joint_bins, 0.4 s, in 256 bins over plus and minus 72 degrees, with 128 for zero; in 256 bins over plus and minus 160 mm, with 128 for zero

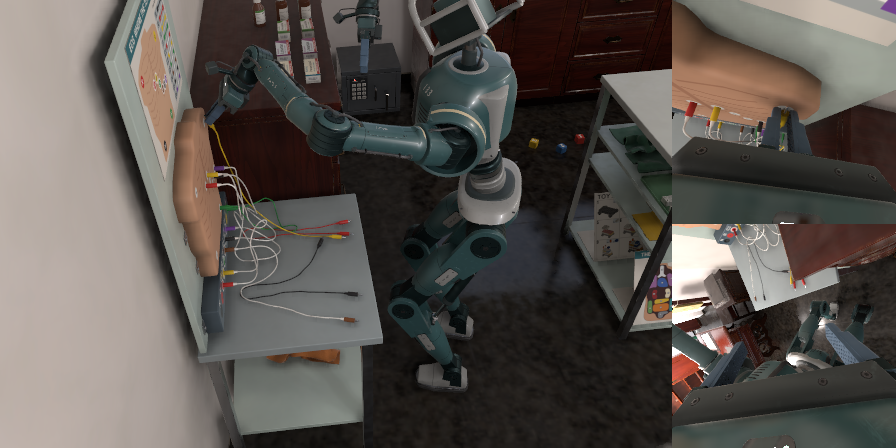R joints -25 131 52 120 -23 59 -143, 324 -88 1177, -5 60 -80, 17 -79 -59, 110. L joints 113 32 -97 75 69 -79 -116, 664 235 1168, 65 22 -73, 34 -94 1, 11. Torso joints 382. Base. Camera -22 1460 2028, 21 -71 -68, -97 -24 -4

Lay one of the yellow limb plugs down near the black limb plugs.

128 128 128 128 128 128 128 255 132 132 126 141 130 124 136 0 128 128 128 128
